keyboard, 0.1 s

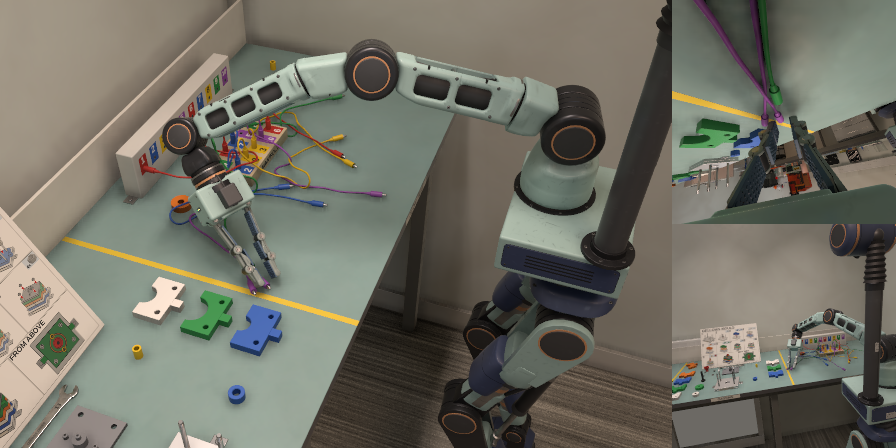R -137 967 924, 49 68 -55, 76 -1 65, 22. Base. Camera 1928, 0 68 74, 100 0 0

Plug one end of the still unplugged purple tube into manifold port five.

> f2
